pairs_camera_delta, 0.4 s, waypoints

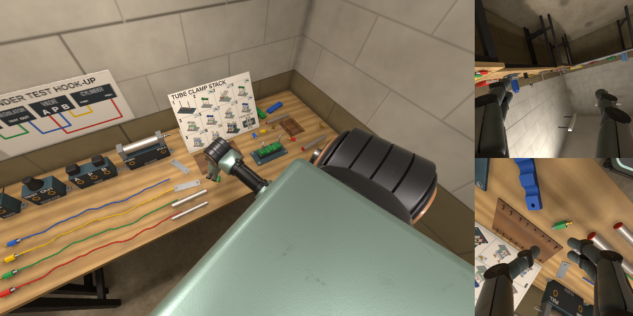R -89 47 847, -12 28 95, -37 88 -31, 42, tips 0 -30 146, 12 29 147, -12 29 147. L -525 625 400, -95 25 18, 1 60 -80, 126, tips 0 75 145, 12 -74 147, -12 -74 147. Base. Head -47 54. Camera 824, 0 -59 -81

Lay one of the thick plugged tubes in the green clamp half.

R: position x=-54 y=+30 z=-16 rotation rx=-14.4 ry=-6.2 rz=-29.3 grip=-1 thumb thumb_x=+0 thumb_y=+0 thumb_z=+0 index index_x=+0 index_y=+0 index_z=+0 middle middle_x=+0 middle_y=+0 middle_z=+0 | L: position x=+0 y=+0 z=+0 rotation rx=+0.0 ry=+0.0 rz=+0.0 | base forward=+0 left=+0 turn_left=+0.0
